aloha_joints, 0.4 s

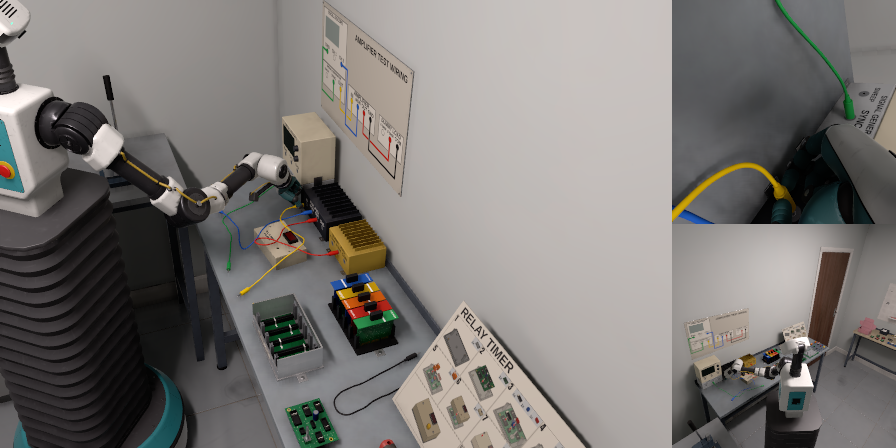R joints 17 36 73 33 -56 -67, 504 -554 31, 19 -61 -77, 73 62 -31, 1, tips 18 35 106, 19 58 108, 6 45 65, -10 42 58, -21 41 53. Torso joints 451. Base. Camera -1124 -1164 1207, 78 23 -58, 31 -95 3
[0.292, 0.623, 1.271, 0.577, -0.977, -1.171, 0.01, 0.018, 0.035, 0.106, 0.019, 0.058, 0.108, 0.006, 0.045, 0.065, -0.010, 0.042, 0.058, -0.021, 0.041, 0.053, 0.451, 0.000, 0.000, 0.000]

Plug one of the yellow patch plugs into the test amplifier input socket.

[0.319, 0.619, 1.233, 0.583, -0.971, -1.195, 0.00, 0.019, 0.047, 0.100, 0.021, 0.046, 0.101, 0.006, 0.045, 0.064, -0.011, 0.043, 0.056, -0.022, 0.042, 0.051, 0.451, 0.000, 0.000, 0.000]
